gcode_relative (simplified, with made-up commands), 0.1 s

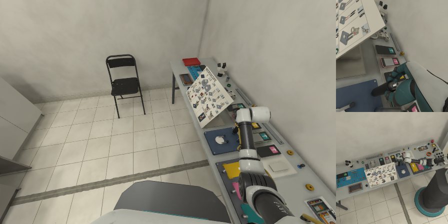R 565 -410 157, 1 -1 -100, 88 -47 1, 21, tips 15 28 124, 24 64 125, 6 65 125, -10 43 56, -22 41 51. Base. Camera 70 3 783, 65 7 -76, 10 -99 0

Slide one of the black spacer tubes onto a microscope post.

G91 G1 X-0.1 Y0.0 Z-5.4 A0.0 B0.0 C0.0 S6.3
